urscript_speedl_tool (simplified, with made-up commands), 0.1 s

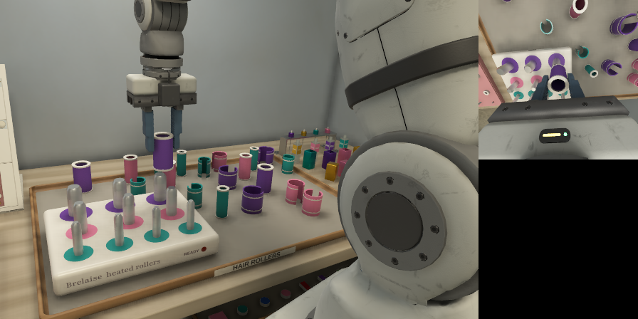R -125 212 629, 0 100 1, 86 -1 50, 37. Camera 376, 2 35 94, 100 -7 0

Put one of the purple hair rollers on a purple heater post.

speedl(in_tool([0.006, -0.005, 0.000, 0.00, 0.00, 0.00]), a=5)
rq_move(183)
